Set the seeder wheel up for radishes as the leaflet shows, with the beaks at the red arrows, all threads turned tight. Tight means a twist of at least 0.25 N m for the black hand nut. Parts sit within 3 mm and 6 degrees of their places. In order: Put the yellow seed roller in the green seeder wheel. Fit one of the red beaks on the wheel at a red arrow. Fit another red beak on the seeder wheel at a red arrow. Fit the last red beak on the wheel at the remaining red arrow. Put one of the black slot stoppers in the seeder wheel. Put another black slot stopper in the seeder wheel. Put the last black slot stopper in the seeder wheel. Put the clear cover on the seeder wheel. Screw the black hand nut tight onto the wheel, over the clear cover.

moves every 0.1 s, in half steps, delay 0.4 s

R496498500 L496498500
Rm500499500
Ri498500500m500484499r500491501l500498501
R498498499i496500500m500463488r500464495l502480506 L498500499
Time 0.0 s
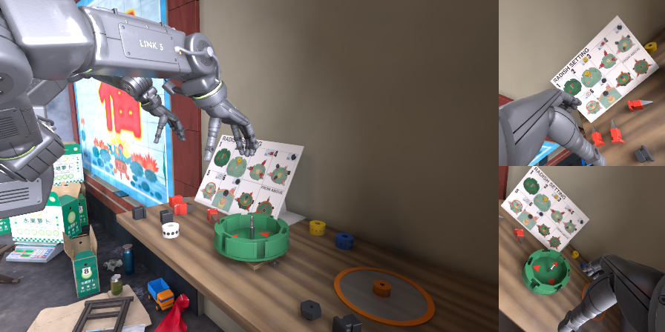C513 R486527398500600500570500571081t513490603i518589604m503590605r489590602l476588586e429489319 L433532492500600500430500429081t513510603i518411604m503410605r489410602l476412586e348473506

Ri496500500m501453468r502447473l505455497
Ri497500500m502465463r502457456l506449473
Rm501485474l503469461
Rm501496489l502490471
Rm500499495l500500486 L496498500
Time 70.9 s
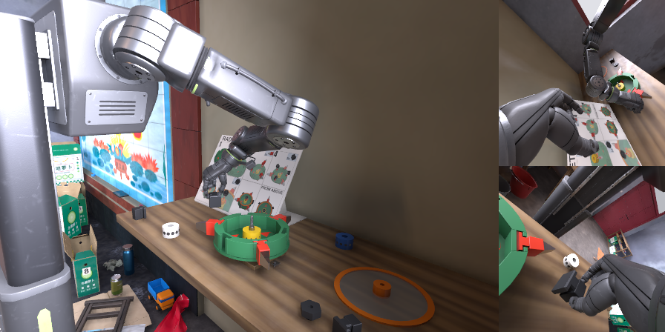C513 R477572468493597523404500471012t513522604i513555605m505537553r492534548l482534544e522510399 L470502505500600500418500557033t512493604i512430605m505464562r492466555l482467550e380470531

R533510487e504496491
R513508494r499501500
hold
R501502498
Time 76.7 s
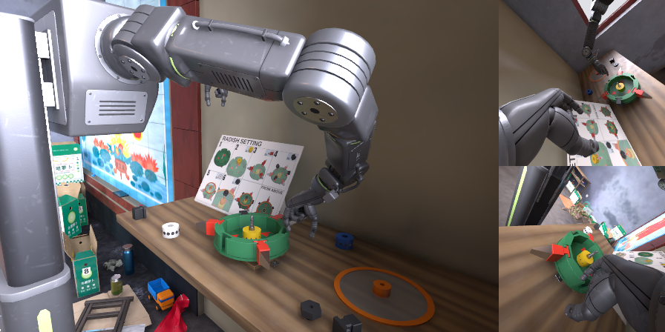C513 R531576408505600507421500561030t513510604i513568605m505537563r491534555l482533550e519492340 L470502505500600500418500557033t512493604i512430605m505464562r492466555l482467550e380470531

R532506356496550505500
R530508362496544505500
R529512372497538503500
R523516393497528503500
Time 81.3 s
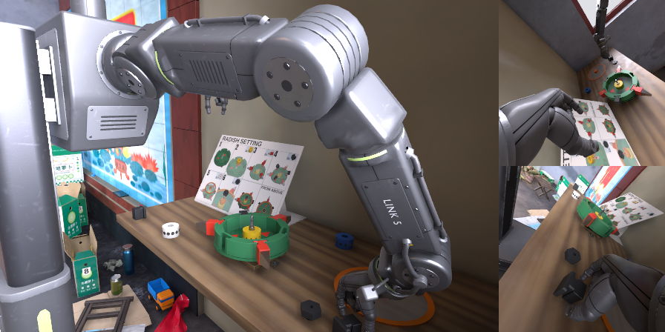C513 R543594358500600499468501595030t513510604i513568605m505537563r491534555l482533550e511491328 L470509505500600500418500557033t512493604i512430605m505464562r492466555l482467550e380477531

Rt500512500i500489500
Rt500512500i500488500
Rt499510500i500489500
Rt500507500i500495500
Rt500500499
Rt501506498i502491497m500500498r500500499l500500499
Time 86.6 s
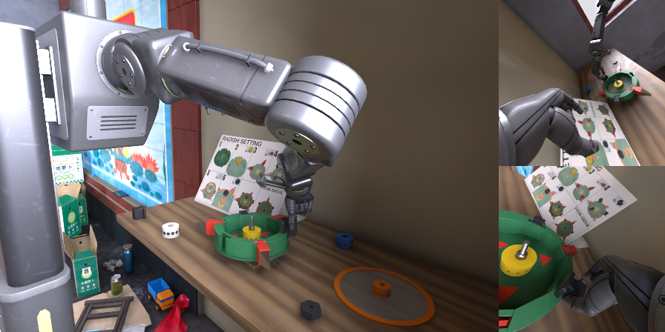C513 R527577426501600500530500595012t513521604i513555605m506538553r492535548l482535543e515503336 L470510505500600500418500557033t512493604i512430605m505464562r492466555l482467550e380477531

R494508500
R496512500
R496518500
R498526499499500502500
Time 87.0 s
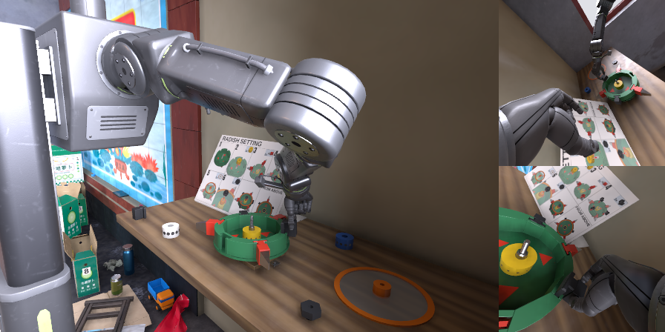C513 R527578426505600498531500595012t513521604i513555605m506538553r492535548l482535543e514504336 L470510505500600500418500557033t512493604i512430605m505464562r492466555l482467550e380477531

R496532499500500504500
R496532499
R496528500502500505500
R496520500
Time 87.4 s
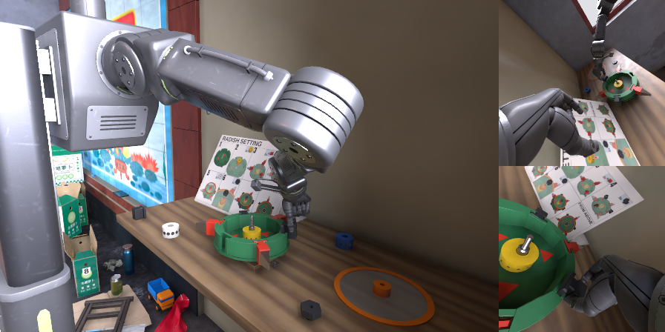C513 R527580426508600497531501595012t513522604i513555605m506538553r492535548l482535543e514506337 L470510505500600500418500557033t512493604i512430605m505464562r492466555l482467550e380477531

R496514500
hold
hold
hold
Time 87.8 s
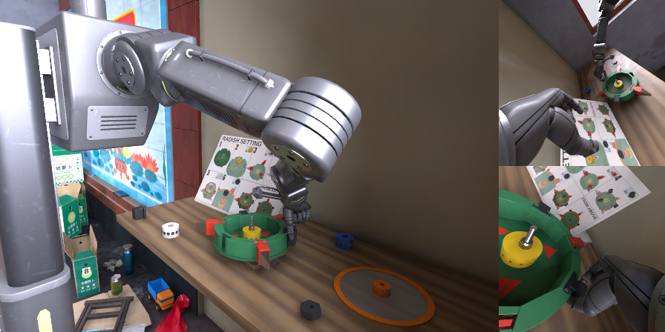C513 R527585426506600497531501595012t512522604i513555605m506538553r492535548l482535543e514509338 L470510505500600500418500557033t512493604i512430605m505464562r492466555l482467550e380477531

hold
Rt501507498i501492498 L482516496t501497500i501503500
Rt500501500i500500501 L464534493499502502500t501492500i501508500m500500499r500500499l500500499
Rt500499500i500501500 L440560488497504503500t500497500i500503500m500499500r500500501l500501500
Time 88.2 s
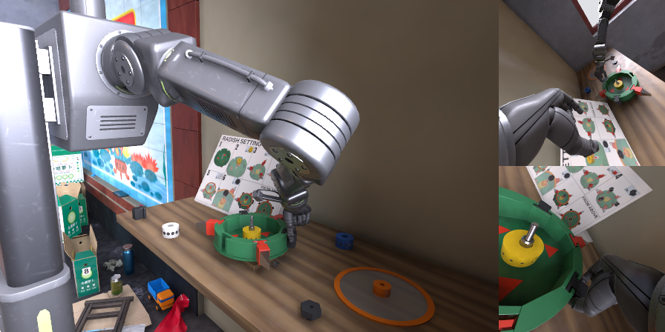C513 R527585426505600498531501595012t512522604i513555605m506538553r492535548l482535543e514509338 L470510505500600500418500557033t512493604i512430605m505464562r492466555l482467550e380477531

Rt500499500i500501500 L423580484495506502500t500501500i500498500
Rt500498500i500502499 L407598480494508504500m500500501r500500501l500500501
Rt500498500i500503500 L395608478493510506500t500502500
Rt501492500i500509500m500499504r500500502l500500501 L392614475491510507500
R498494499t501489500i500512500m500500505r500499505l501498503 L390616474491510507500
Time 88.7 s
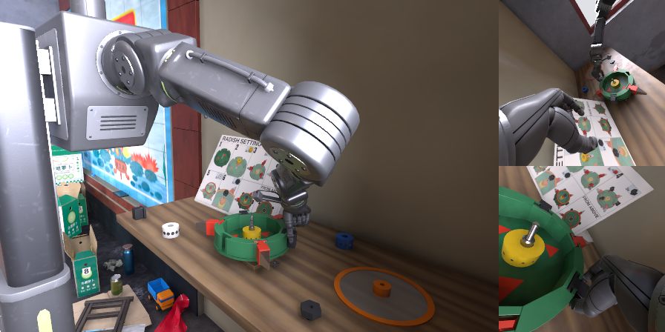C513 R527586426505600497531501595015t512520604i512556606m506538553r492535548l482535543e514509338 L464516504499600499419500558026t513488605i513435605m505463562r492466555l482467550e372481531

R500472500t501491500i500510500m500500505l500499504 L390616474491512507500
R502448494m500500505 L389616476493512508500
R503424474502490501500m500499504r500500502l500500501 L389616476493512508500
R504416450501478503500m500499504r500500502l500500501 L392614475493512508500
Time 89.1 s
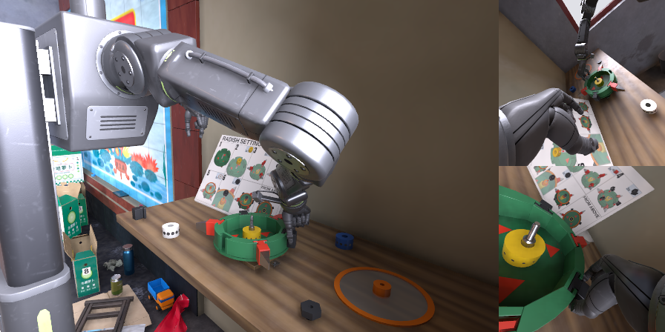C513 R527586426505600498531501595023t512515604i512563605m506537555r492535549l482535544e514509338 L448534500496600495422500562030t513490605i513432605m505463563r492466556l482467550e358489528

R505424425500466504500l500500501 L398608477493512508500
R506438410502458507500r500500502l500500501 L406600478493510508500
R510450404502454505500l501500501 L411592480495508507500
R515456403502454505500 L415588481495508507500
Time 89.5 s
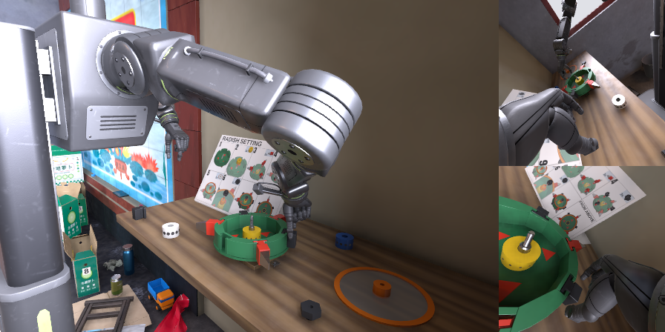C513 R527578424505600498528501596033t513508604i512570605m506537561r492534553l482533547e514500334 L430553496492599491426500567030t513490605i513432605m505463563r492466556l482467550e345493523

R516458406503456503500l500500501 L421584483496506505500
R513464419503462503500l500500501 L431572485496506505500
R507470434503472503500 L445558488
R504480455503482503500 L463538490
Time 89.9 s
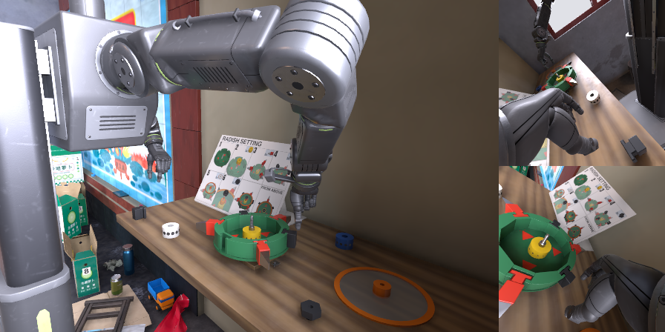C513 R528568410502600499505501600033t513508604i512570605m506536562r492534555l482533549e511481328 L415569493488598488430500571030t513490605i513432605m505463563r492466556l482467550e339495519

R502488473 L477522493
hold
hold
hold
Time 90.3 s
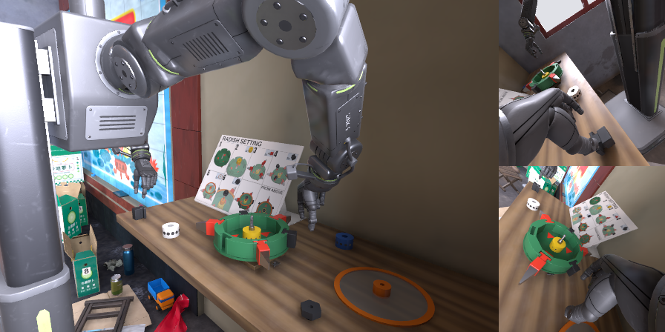C513 R530563398501600500485500599033t513508604i512570605m506536562r492534555l482533550e506473324 L404581491485598486432500573030t513490605i513432605m505463563r492466556l482467550e336496517

hold
L498514499
L496530499500498500500e515506510
L497546497e525514514
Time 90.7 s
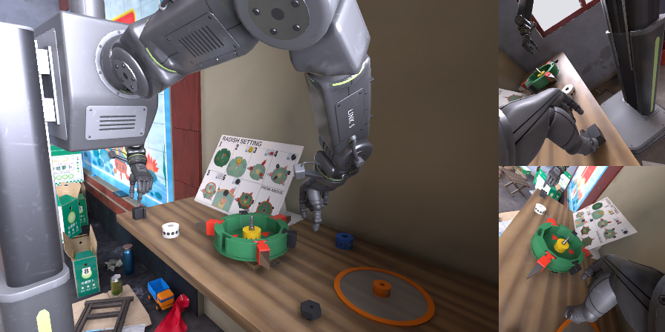C513 R530562395500600501483499599033t513508604i512570605m506536562r492534555l482533550e505473324 L403583490485598486432500573030t513490605i513432605m505463563r492466556l482467550e336496517

L496552499e526522512
L496548499e522524508
L496538499
L498524499
hold
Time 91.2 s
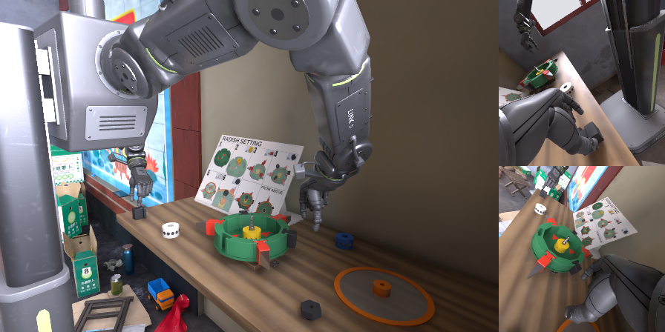C513 R530562395500600501483499599033t513508604i512570605m506536562r492534555l482533550e505473324 L402588490485598486431500573030t513490605i513432605m505463563r492466556l482467550e339499518

hold
hold
hold
Lt500494500i500506500
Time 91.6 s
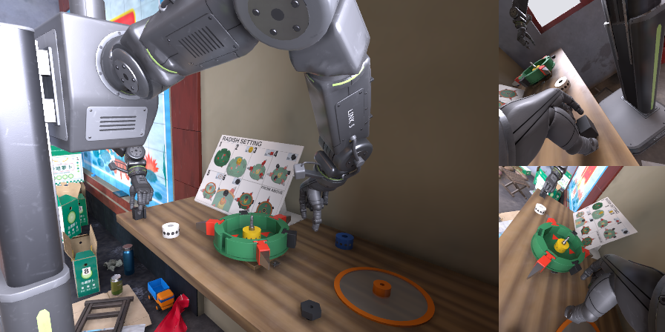C513 R530562395500600501483499599033t513508604i512570605m506536562r492534555l482533550e505473324 L402594490485598486431500573030t513490605i513432605m505463563r492466556l482467550e341501519

Lt500488500i500511500
Lt500488500i500512500
Lt500489500i500511500
Lt500498499i500504499r500500499
Lt501493498i501508498m500500498r500500498l501500498
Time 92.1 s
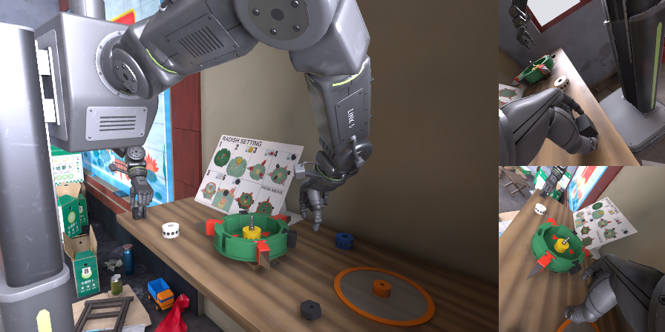C513 R530562395500600501483499599033t513508604i512570605m506536562r492534555l482533550e505473324 L402594490485598486431500573022t513485605i513437605m505463563r492466556l482467550e341501519

Lt501487496i502513496m500500497r500500497
Lt501485496i502513496l501500498
L498488499t501485496i502515496m500500497r500500498l501500498
L498468499r500500498l500500498
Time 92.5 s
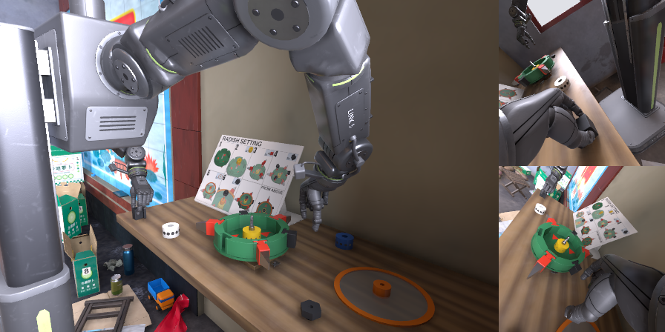C513 R530562395500600501483499599033t513508604i512570605m506536562r492534555l482533550e505473324 L402594490485598486431500573013t513479604i513444605m505463562r492466555l482467550e341501519

L507444492m500500497r500500498l500500498
L522426476t502485496r500500498l500500498
L545424453
L573438429m500500498r500500498l500500498
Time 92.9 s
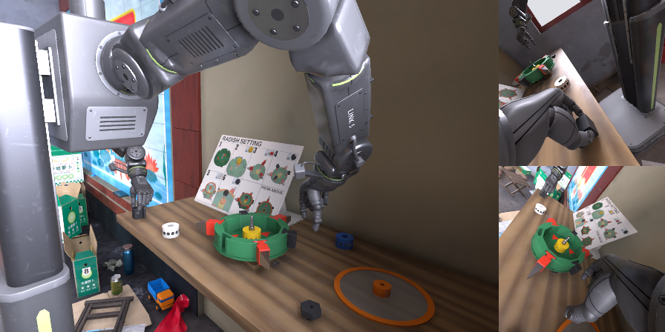C513 R530562395500600501483499599033t513508604i512570605m506536562r492534555l482533550e505473324 L402592490485598486431500573011t512478604i513445605m505463558r492466552l483467547e341500519

L593456411499500502500
L605470401497500501500e609542541
L610478394i502514495m500500498r499499498l500499499e628548539
L611482392498502499500
